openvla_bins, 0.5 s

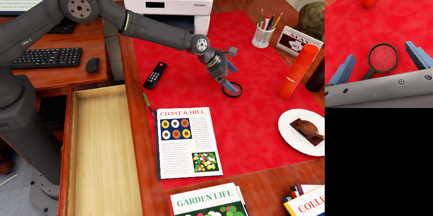R 286 -113 922, 74 51 44, -17 77 -62, 110. Camera 838, -1 -62 -78

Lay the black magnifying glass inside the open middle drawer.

131 149 152 128 128 128 255
